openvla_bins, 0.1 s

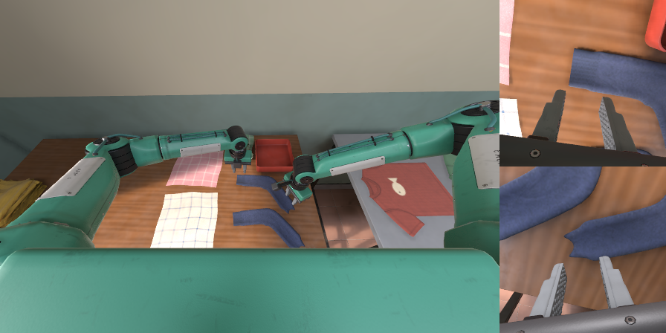R 175 130 706, 0 58 81, -46 -72 52, 37. L -48 17 787, 0 58 82, 100 4 -3, 38. Base. Head 0 54. Camera 1538, 0 -58 -81

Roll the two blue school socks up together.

128 132 137 130 127 128 85 129 133 137 128 128 128 87 128 128 128 128 128
